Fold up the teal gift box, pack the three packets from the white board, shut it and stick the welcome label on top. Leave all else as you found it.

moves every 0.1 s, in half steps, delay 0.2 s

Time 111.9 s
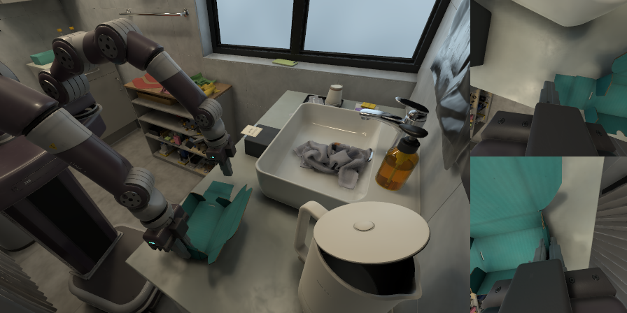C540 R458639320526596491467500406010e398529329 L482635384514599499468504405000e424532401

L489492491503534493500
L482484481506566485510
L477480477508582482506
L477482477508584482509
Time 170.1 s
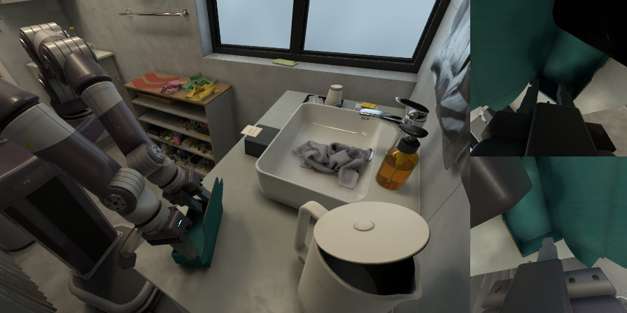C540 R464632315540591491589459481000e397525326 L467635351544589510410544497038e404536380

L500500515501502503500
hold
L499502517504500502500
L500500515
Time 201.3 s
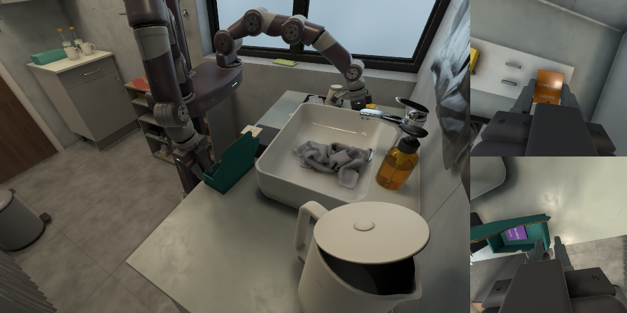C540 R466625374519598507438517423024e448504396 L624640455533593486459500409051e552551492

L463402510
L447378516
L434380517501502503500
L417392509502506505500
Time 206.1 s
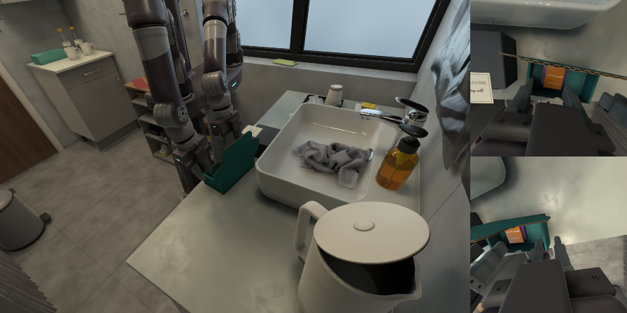C540 R466625374519598507438517423024e449504396 L491619403516598486436499423061e484522468

L590442573
L603466574503498499500
L612484573502494496500
L615494570500490496500
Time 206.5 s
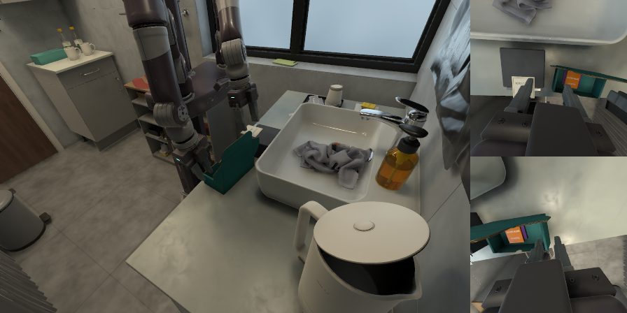C540 R466625374519598507438517423024e449504396 L506607416516598486436499423061e490511479

L616498569501488494500
L617498571501488494500
Re501500498 L617498571501488494500e539500535
L617498571498488495503
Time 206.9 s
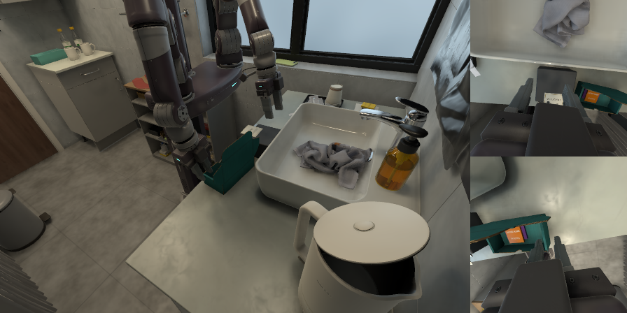C540 R466625374519598507438517423024e449504396 L529606430519597487442500419061e499507488

L617498571499488493500
L617498571499488493500
L616498569499488493500
L615498570501488494500
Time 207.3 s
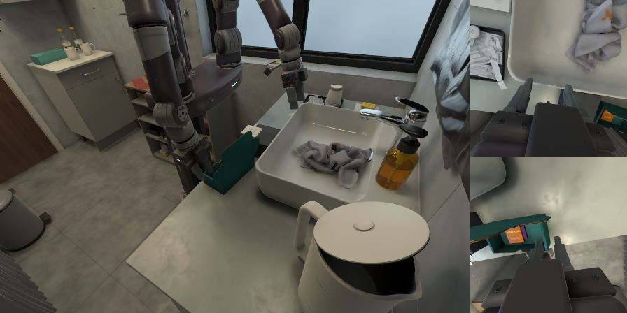C540 R466625374519598507438517423024e449504396 L553606444523596487448501414064e507506495

L617498571501488494500
L617498571498486495503
L616500573498486495500
L615498570499488493500
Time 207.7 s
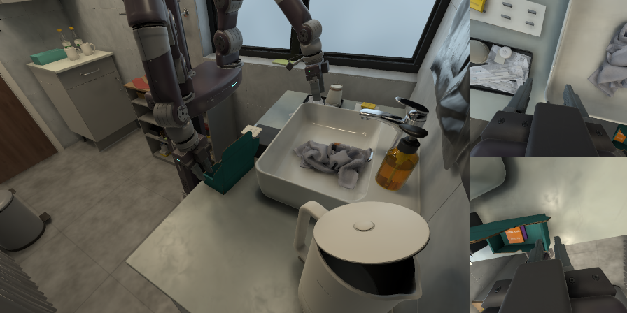C540 R466625374519598507438517423024e449504396 L579606459527596488457501410067e520508500

L615498570499488493500
L615498570499488493503
L615502570499488493500
L617510567499488493500
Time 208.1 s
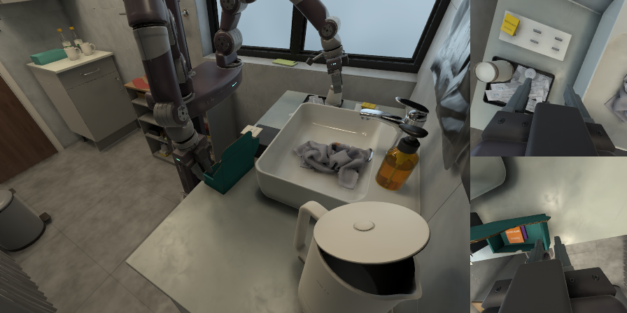C540 R466625374519598507438517423024e449504396 L600606471530595489464500407070e529512504

L613528561499488493500
L610548553499488493500
L606568542499488493500
L598578535498488495503
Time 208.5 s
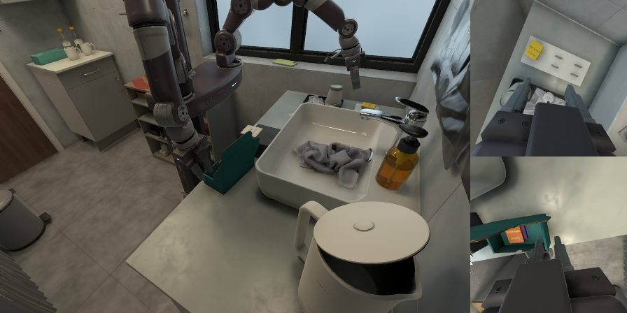C540 R466625374519598507438517423024e449504396 L626611484534593491472500404070e547526508

L584576528498488495500
L566562523499490493500
L537536514
hold
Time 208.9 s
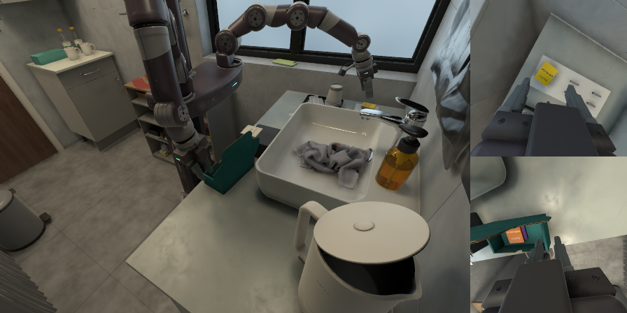C540 R466625374519598507438517423024e448504396 L643625490537593492479500402073e558543510

L501498503
hold
hold
hold
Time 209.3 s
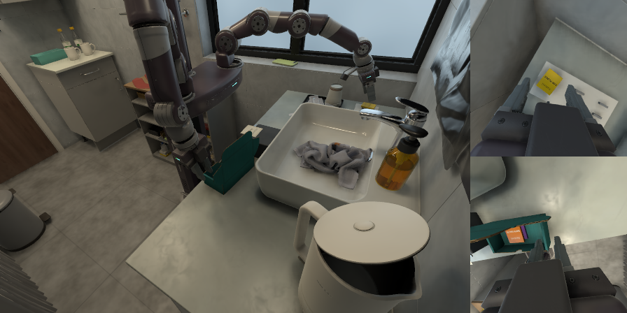C540 R466625374519598507438517423024e448504396 L646628491539592493481500402073e560550510

L506522496
L510546491
L506560492
L503550497
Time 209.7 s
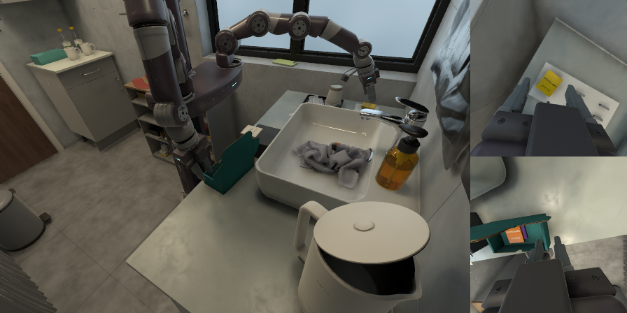C540 R466625374519598507438517423024e449504396 L647631490539592493481500402073e561552510

L500530500
hold
hold
hold
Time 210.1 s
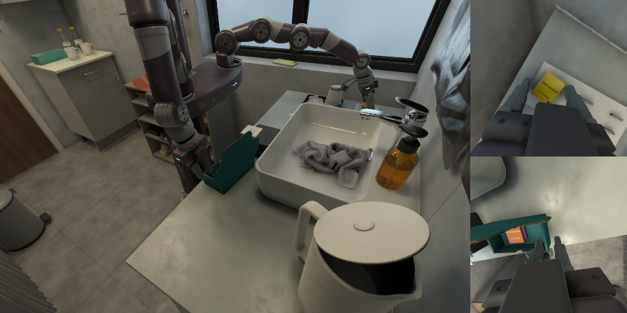C540 R466625374519598507438517423024e448504396 L648640489539592493481500402073e562562509

hold
L497498501500500500497
L497498503500500500496
L497498501500500500497
hold
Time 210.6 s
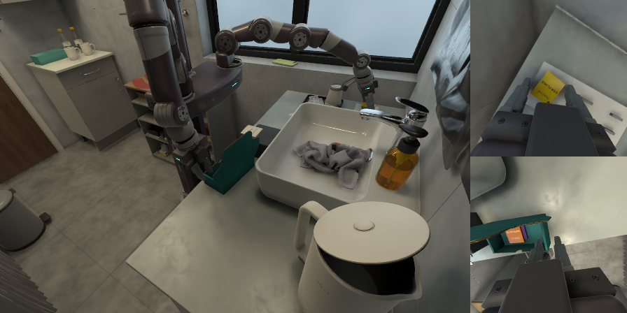C540 R466625374519598507438517423024e448504396 L648640489539592493481500402069e562562509

L499498502500500500497
hold
L497498501500500500497
hold
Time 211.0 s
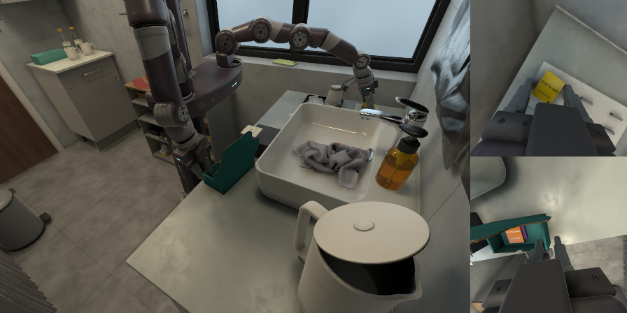C540 R466625374519598507438517423024e448504396 L648640489539592493481500402064e562562509

L497498501500500500497
hold
L499498502500500500497
hold
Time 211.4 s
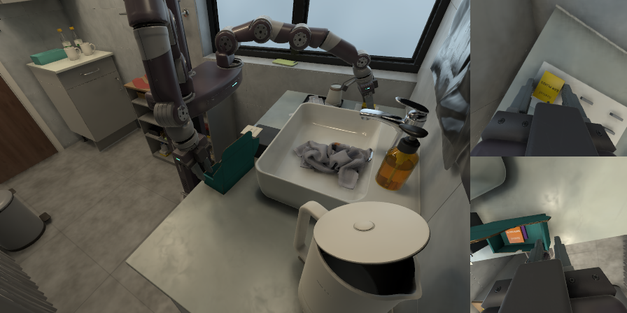C540 R466625374519598507438517423024e448504396 L647640489539592493481501402058e562562509

L497498501500500500497
L497496501
L497496501500500500497
hold
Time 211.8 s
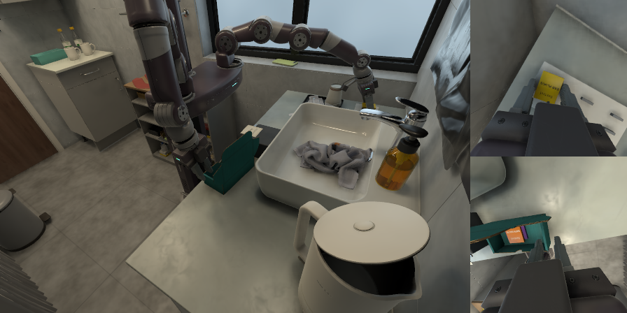C540 R466625374519598507438517423024e448504396 L648640489538592493481501402052e562562509

L499498502498500499497
hold
L497498501500500500497
hold
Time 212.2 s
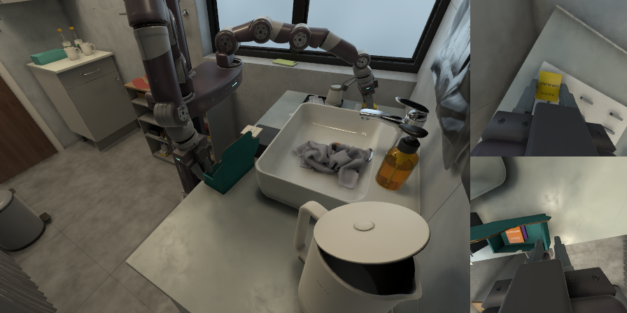C540 R466625374519598507438517423024e448504396 L648640489539592493480500402046e562562509

L497498501500500500497
hold
hold
hold
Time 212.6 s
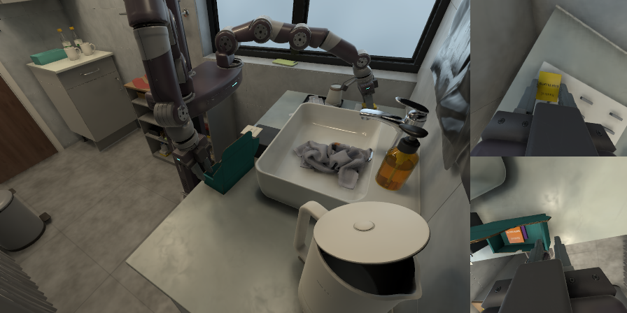C540 R466625374519598507438517423024e448504396 L648640489539592493481500402043e562562509

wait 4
L486446502
L471394502
L454364500
L439376495501504503500
L419398480503506503500
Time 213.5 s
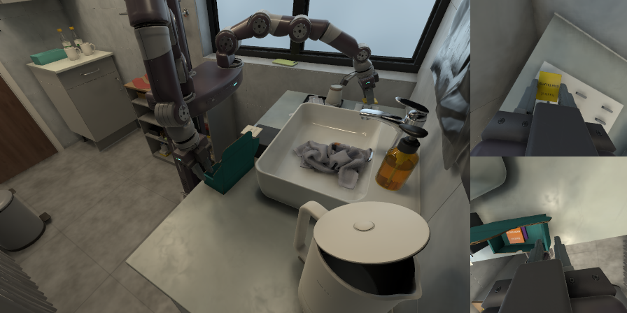C540 R466625374519598507438517423024e448504396 L645630489539592492481500402043e560550509

L402426464502508505500
L387458448502510505500
L381482439502510505500
L378496435502510505500
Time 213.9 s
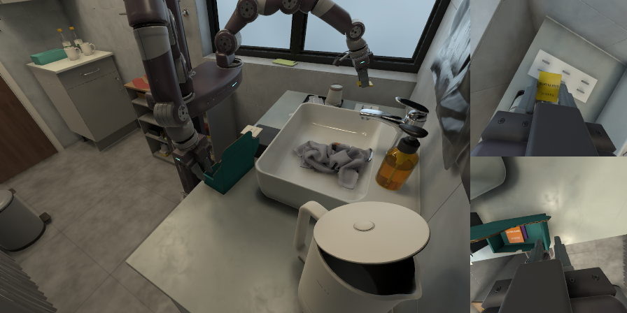C540 R466625374519598507438517423024e449504396 L627608484537592492476501403043e544522508

L378500433501510507500
L378500433501510507500
L378498433500510504500
L377498433500512504500
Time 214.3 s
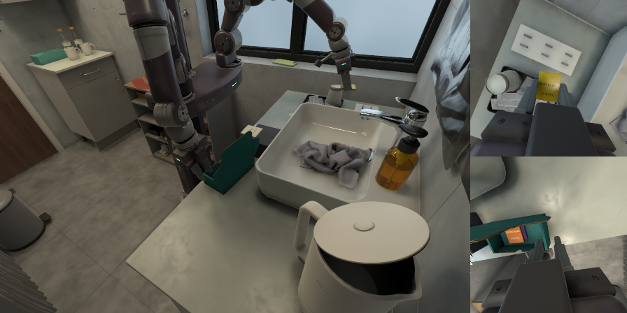C540 R466625374519598507438517423024e449504396 L606607472535593491471502404043e533515504

L378500433502512505500
L378500433501510507500
L378500433499510506500
L378498433499510506500
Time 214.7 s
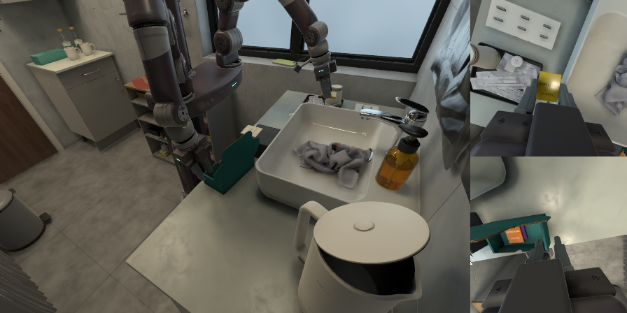C540 R466625374519598507438517423024e449504396 L581607458532594490464502407043e520509499

Re500498500 L377500433502510505500e447500481
L378500433502512505500
L378500433499512506500
L378500435499510506500
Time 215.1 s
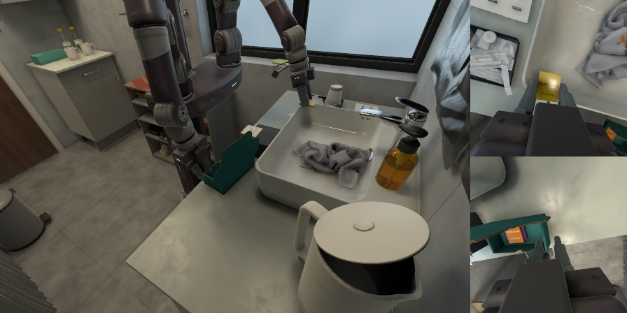C540 R466625374519598507438517423024e449504396 L557607445529595489458502409043e509508495

L378498435500510504500
L378498435500510504500
L378498435499510506500
L378498433501512507500
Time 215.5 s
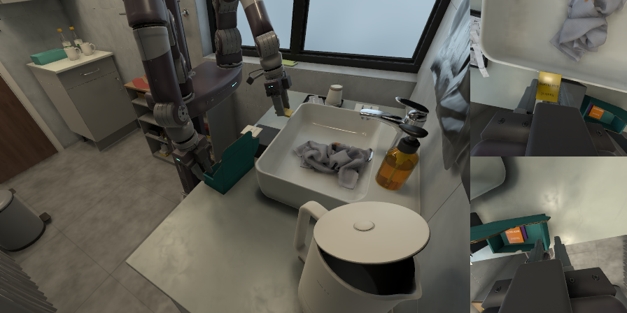C540 R466625374519598507438517423024e449504396 L532607431526596488451502413043e499509489

L377500433501512507500
L377502433500510504500
L380508434500510504500
L400536434499510506500
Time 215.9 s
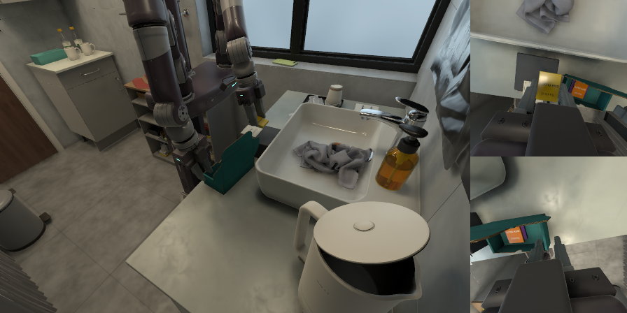C540 R466625374519598507438517423024e449504396 L508607417522597488445502417043e490512481

L427568437499512506500
L459586449500510504500
L484580462498508504500
L497550481
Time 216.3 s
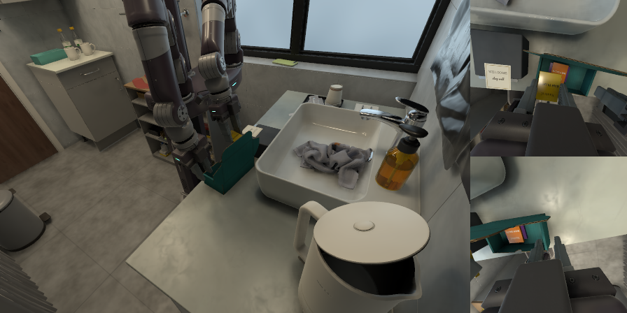C540 R466625374519598507438517423024e449504396 L488615403519598488439502420043e482522469

L501518494
hold
hold
L499524493
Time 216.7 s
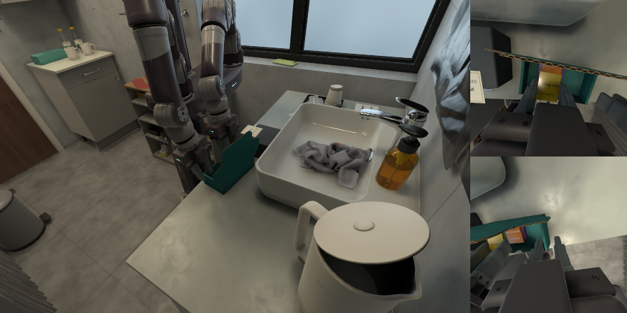C540 R466625374519598507438517423024e449504396 L486626398517598487437501422043e481531463

L499548487
L502556490
L504544495
L502524501
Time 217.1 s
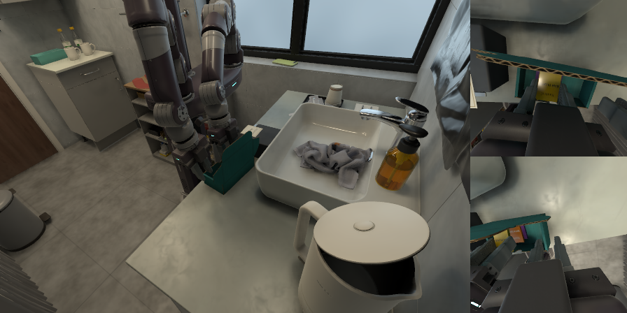C540 R466625374519598507438517423024e449504396 L486631396517598487437500423043e481535461

L499506502500500500510
L498500504
L500494504
L500470511
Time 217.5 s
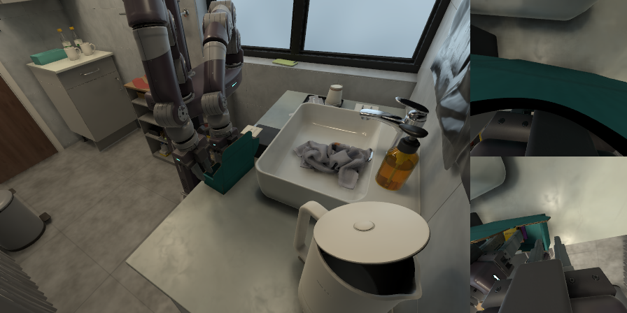C540 R466625374519598507438517423024e449504396 L486637395517598487437501423053e481540459

L500446520
L510440533
L521446546500500500497
L530456555
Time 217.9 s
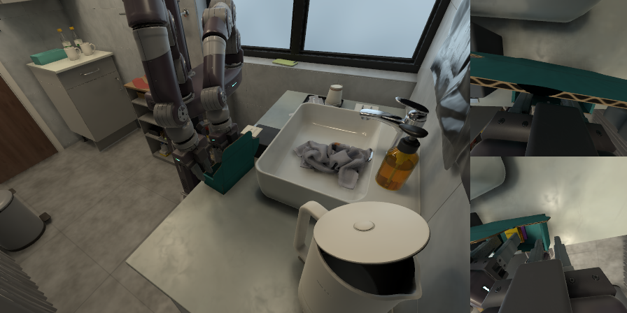C540 R466625374519598507438517423024e449504396 L486632397517598487437501423053e481535461

L531464553
L520478535500500500497
L506490516
L500498504503500499497
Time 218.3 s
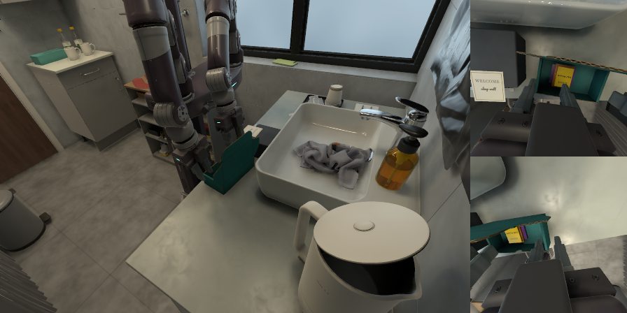C540 R466625374519598507438517423024e449504396 L492622408516598486437500423047e485522471

hold
L499498502500500500497
hold
L500498504500500500497
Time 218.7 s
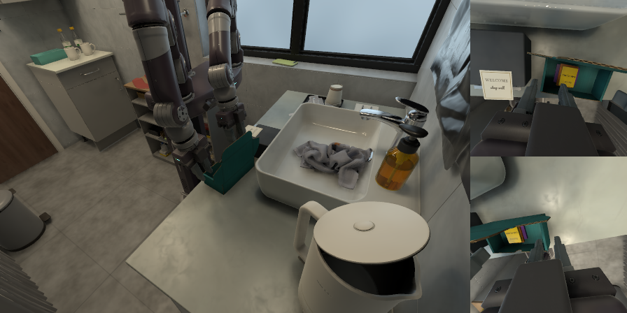C540 R466625374519598507438517423024e449504396 L492622408517598487437501423041e485522471

hold
L499498502500500500497
hold
L499498502500500500497
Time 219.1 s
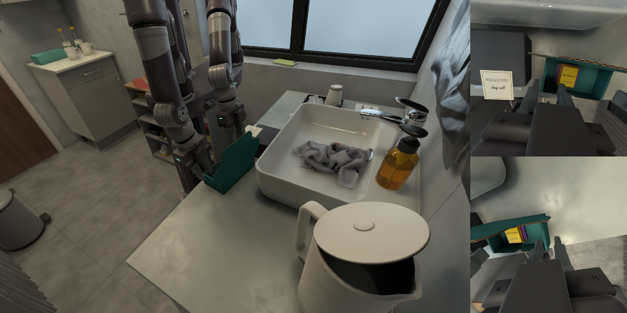C540 R466625374519598507438517423024e449504396 L492622409516598487437501423038e485522471

hold
L499498502500500500497
hold
L501498503498500499497
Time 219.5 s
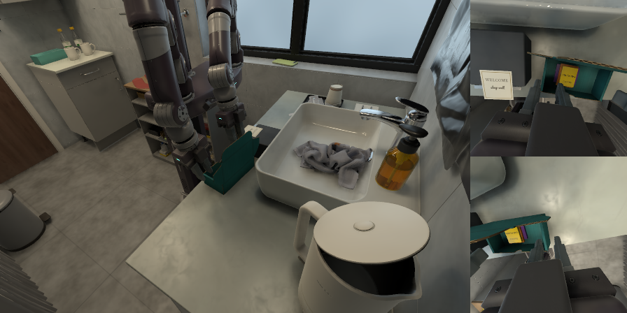C540 R466625374519598507438517423024e449504396 L492622408516598487437501423032e485522471

hold
L499498502500500500500
hold
hold
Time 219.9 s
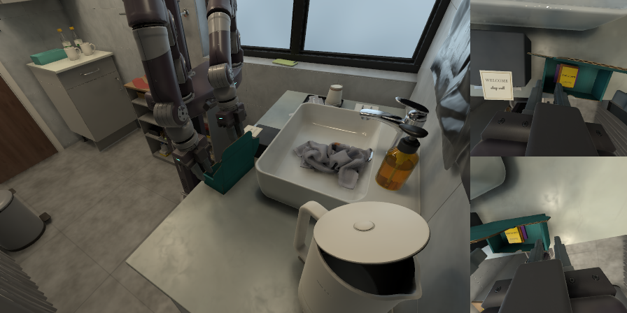C540 R466625374519598507438517423024e449504396 L493622408517598487437500423026e485522471

hold
R501498503 L500498504
R503498503 L502498505
R505498504 L505498504 B499499499
R507498505 L507498505 B498498499
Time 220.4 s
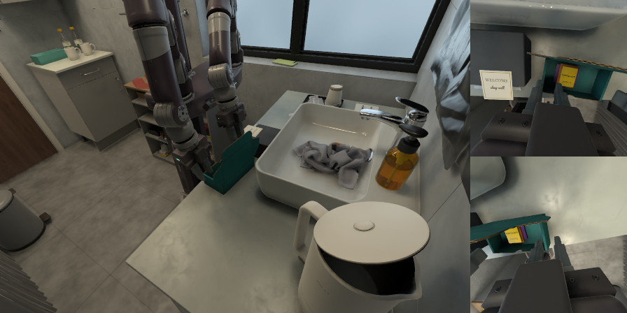C540 R466625374519598507438517423024e449504396 L492622409517598487437501423026e485522471

R508498506 L508498506 B498497499
R510498507500498500500 L510498507 B497496499
R512498507 L514500508500498500500 B497495498
R515498506 L516500509 B496494498
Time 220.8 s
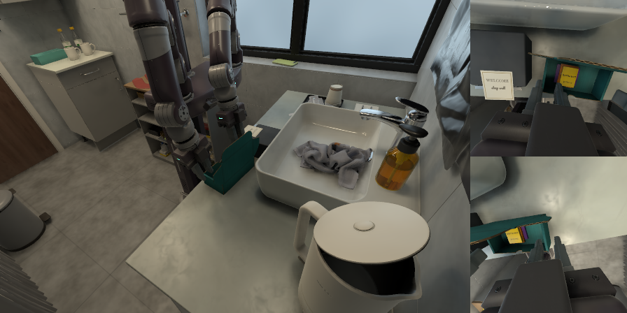C540 R466625374519598507438517423024e449504396 L493622409516598487436501423026e484522471

R518496510 L515498511 B496494497
R522498510 L517498512 B495493497
R521498511499498497500 L520498513 B495493497
R524498510 L523498512500498500500 B494492497
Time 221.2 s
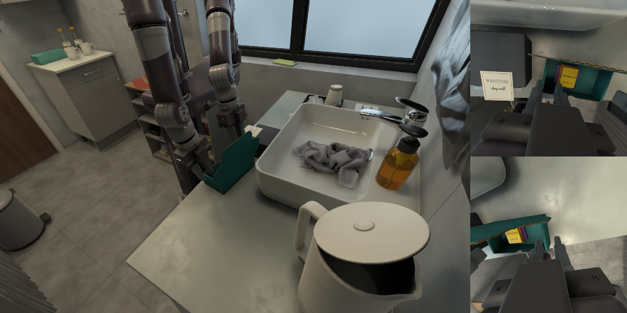C540 R466625374519598507438517423024e448504395 L493622408516598487436500423026e483521470

R526496511500498500500 L523498512 B493491497
R527496512 L525498513498498499500 B493490497
R527498514500498500500 L528498515 B493490496
R531498514 L530498517500498500500 B493489496
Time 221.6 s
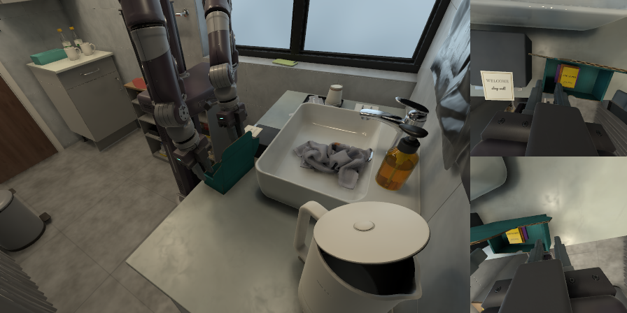C540 R467625374519598507439517423024e446504395 L493622409516598487437500423026e481520469

R533498514 L532498516 B492489496
R533498514501498498500 L530498517500498500500 B492488496
R535498515 L531498518501498498500 B491488495
R537496516500498500500 L534498517 B491487495
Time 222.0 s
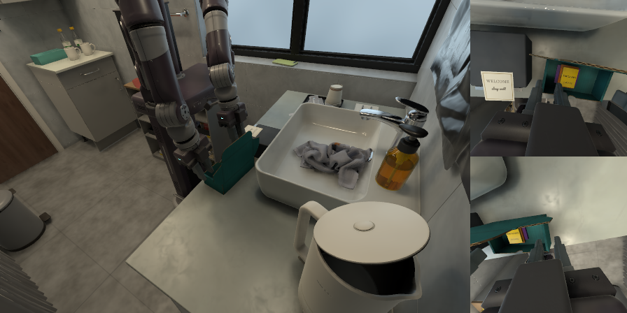C540 R467625374519598507438517423024e445504394 L493622409516598487437500423026e480519468

R537496516500498500500 L536498518500498500500 B490487495
R538498517 L537498521500496500500 B490486495
R538498517498498499500 L537498521 B490486494
R540498518498496499500 L537498521 B490486494
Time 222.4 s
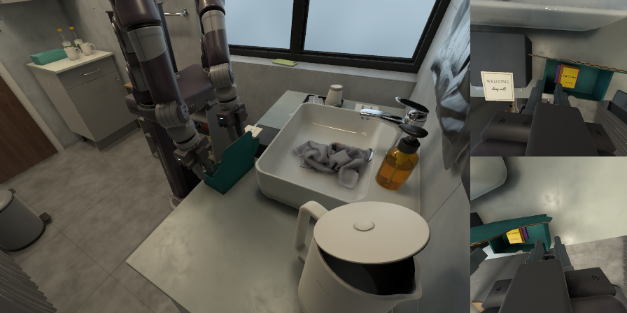C540 R467625374519598507439517423024e442504394 L493622409516598487436500423026e477518467

R542498519 L539498520500498500500 B490486495
R542498519501498498500 L539498520 B490486495
R542496519501498498500 L539498521500498500500 B490485494
R542496519 L539498521501496498500 B490485494
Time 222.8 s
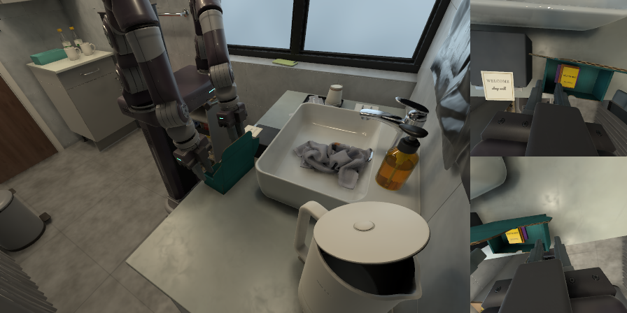C540 R467625374519598507439517423024e439505394 L493622409516598487437500423026e474517466

R540496518500498500500 L539498521 B489485495
R541498516500496500500 L539498520 B489486495
R542498519 L541498522498498499500 B489485494
R542498519 L541498522 B490485494
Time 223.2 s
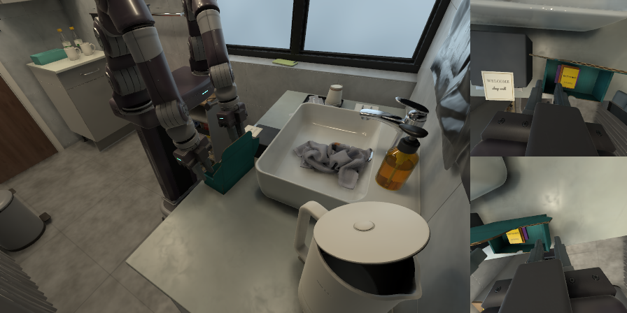C540 R467625374519598507439517423024e436505393 L493622409516598487437501422026e470516464

R543498517500498500500 L539500521500496500500 B490485494
R541496516 L538498519 B490486495
R540496518501498498500 L538498519 B490486495
R539498520501498498500 L537498521500498500500 B490486495
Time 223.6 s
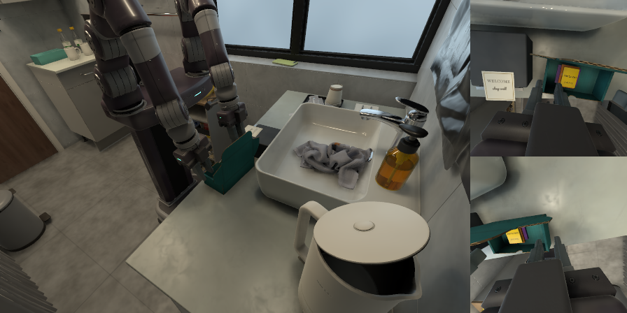C540 R467625374519598507439517423024e433507393 L493622409516598487437500422026e467516463

R538498517500498500500 L537498521 B490487495
R539498515498498499500 L536498518501498498500 B490487495
R537498516498498499500 L536498518501498498500 B491487495
R535498515 L534498517 B491487495
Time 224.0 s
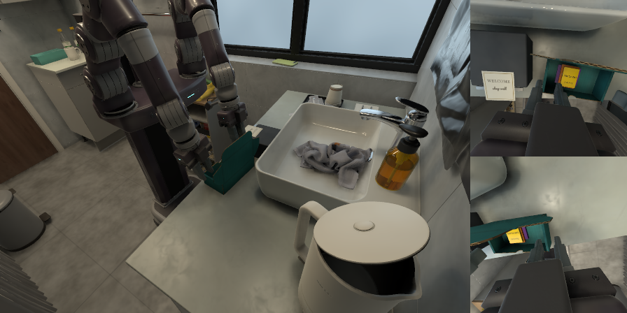C540 R467625374519598507439517423024e428508393 L493622409516598487437500423026e463515461

R533496514501498498500 L532498516500498500500 B492488495
R533498514 L530498516500496500500 B492488495
R531498514500498500500 L528498517 B492489496
R529498513500498500500 L528498515 B492490496
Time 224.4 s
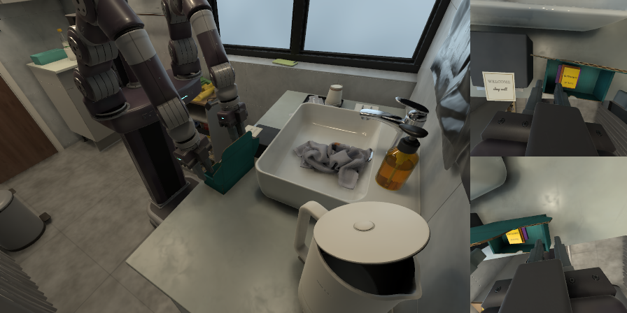C540 R467625374519598507439517423024e426509393 L493622409516598487436500423026e461515460

R527496512 L526498516 B493490496
R527498514500498500500 L524498515498498499500 B493490496
R526498511 L523498512 B494491497
R522498510 L521498511501498498500 B494492497
